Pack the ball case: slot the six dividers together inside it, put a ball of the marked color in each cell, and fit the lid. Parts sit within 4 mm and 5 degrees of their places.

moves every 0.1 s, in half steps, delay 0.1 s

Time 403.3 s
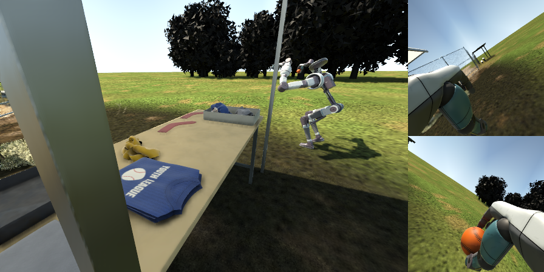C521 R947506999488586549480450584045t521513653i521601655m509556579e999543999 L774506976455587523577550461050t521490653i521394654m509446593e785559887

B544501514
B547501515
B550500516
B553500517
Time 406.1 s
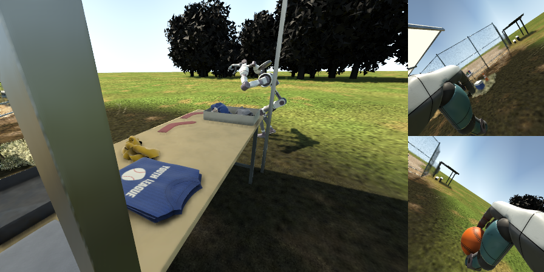C521 R705506999468586539445450567045t521513653i521601655m509556579e814543999 L610506999450587501587550499050t521490653i521394654m509446593e659559940

B569501522
B567501522
B565501521
B563501520
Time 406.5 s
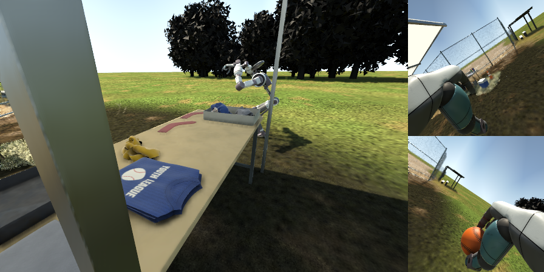C521 R668506999466587537441450563045t521513653i521601655m509556579e775543999 L586506999450587497586550505050t521490653i521394654m509446593e640559943

B561501519
B559501519
B557501518
B554501517
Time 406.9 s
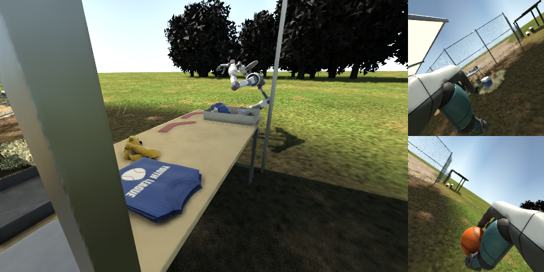C521 R634506999464587535437450559045t521513653i521601655m509556579e740543999 L564506999450587494586550510050t521490653i521394654m509446593e622559945

B551501516
B548500516
B545500515
B542501513
